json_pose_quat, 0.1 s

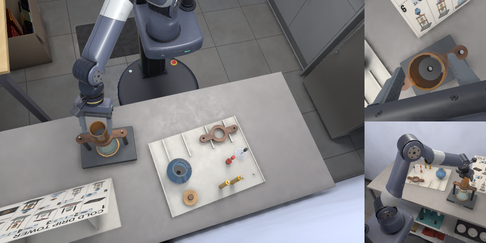R 523 -359 241, 44 -16 -88, -33 -94 0, 74. Base. Camera 878 -243 1103, -33 19 -92, 28 95 9
{"arm": {"position": [0.523, -0.359, 0.241], "rotation": [0.041, 0.957, -0.164, 0.238], "gripper": 0.074}, "base": [0.000, 0.000, 0.000]}

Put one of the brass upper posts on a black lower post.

{"arm": {"position": [0.525, -0.357, 0.272]}}
